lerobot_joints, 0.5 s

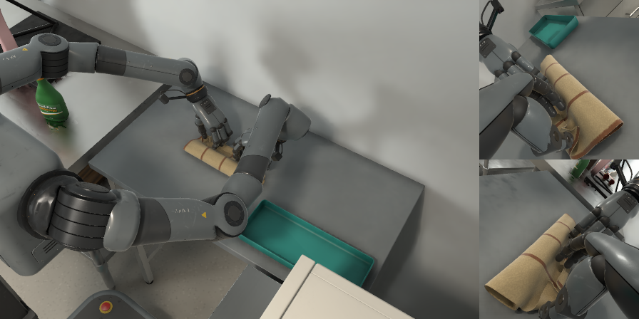R joints 43 33 -29 64 83 -86 -81, 611 -196 32, 0 0 -100, -16 99 0, 70, tips 17 4 124, 28 90 124, 6 90 125, -16 90 121. L joints 71 24 -79 61 114 -51 -62, 601 -48 30, 1 -1 -100, 11 99 -1, 34, tips 17 -21 123, 26 -72 125, 6 -72 124, -15 -72 121. Torso joints 740. Base. Camera -105 -698 1131, 50 38 -78, 60 -80 0
{"right_j1.pos": 43.0, "right_j2.pos": 32.9, "right_j3.pos": -28.5, "right_j4.pos": 63.7, "right_j5.pos": 83.0, "right_j6.pos": -86.4, "right_j7.pos": -80.6, "right_grip.pos": 73, "right_thumb_x.pos": 16.9, "right_thumb_y.pos": 3.5, "right_thumb_z.pos": 123.5, "right_index_x.pos": 27.5, "right_index_y.pos": 90.0, "right_index_z.pos": 124.3, "right_middle_x.pos": 5.6, "right_middle_y.pos": 90.1, "right_middle_z.pos": 124.8, "right_ring_x.pos": -16.5, "right_ring_y.pos": 90.3, "right_ring_z.pos": 120.7, "left_j1.pos": 70.9, "left_j2.pos": 24.4, "left_j3.pos": -79.2, "left_j4.pos": 61.4, "left_j5.pos": 113.7, "left_j6.pos": -51.0, "left_j7.pos": -61.5, "left_grip.pos": 36, "left_thumb_x.pos": 16.8, "left_thumb_y.pos": -21.0, "left_thumb_z.pos": 123.3, "left_index_x.pos": 25.8, "left_index_y.pos": -71.7, "left_index_z.pos": 124.6, "left_middle_x.pos": 5.6, "left_middle_y.pos": -72.1, "left_middle_z.pos": 124.4, "left_ring_x.pos": -14.9, "left_ring_y.pos": -72.3, "left_ring_z.pos": 120.8, "t1.pos": 739.9, "forward.pos": 0.0, "left.pos": 0.0, "turn_left.pos": 0.0}

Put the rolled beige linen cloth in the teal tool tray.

{"right_j1.pos": 36.5, "right_j2.pos": 36.5, "right_j3.pos": -26.0, "right_j4.pos": 83.2, "right_j5.pos": 81.2, "right_j6.pos": -85.2, "right_j7.pos": -63.6, "right_grip.pos": 73, "right_thumb_x.pos": 16.8, "right_thumb_y.pos": 3.7, "right_thumb_z.pos": 123.5, "right_index_x.pos": 27.4, "right_index_y.pos": 90.7, "right_index_z.pos": 124.9, "right_middle_x.pos": 5.6, "right_middle_y.pos": 90.3, "right_middle_z.pos": 124.8, "right_ring_x.pos": -16.0, "right_ring_y.pos": 90.5, "right_ring_z.pos": 120.7, "left_j1.pos": 73.4, "left_j2.pos": 42.4, "left_j3.pos": -82.0, "left_j4.pos": 85.6, "left_j5.pos": 110.9, "left_j6.pos": -45.4, "left_j7.pos": -47.0, "left_grip.pos": 36, "left_thumb_x.pos": 16.9, "left_thumb_y.pos": -20.4, "left_thumb_z.pos": 123.4, "left_index_x.pos": 25.8, "left_index_y.pos": -72.0, "left_index_z.pos": 125.3, "left_middle_x.pos": 5.6, "left_middle_y.pos": -72.7, "left_middle_z.pos": 124.5, "left_ring_x.pos": -15.1, "left_ring_y.pos": -72.0, "left_ring_z.pos": 121.5, "t1.pos": 739.8, "forward.pos": 0.0, "left.pos": 0.0, "turn_left.pos": 0.0}
